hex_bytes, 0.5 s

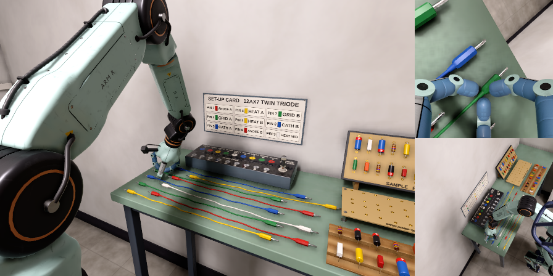R -189 422 802, -40 88 25, 11 -23 97, 16, tips 0 -16 132, 14 8 132, -13 8 132. Base. Camera 428, -1 34 94, 100 3 0

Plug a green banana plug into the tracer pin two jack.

81180E7DE800800800FFF80085A8007E77F480382A7E2803800800800
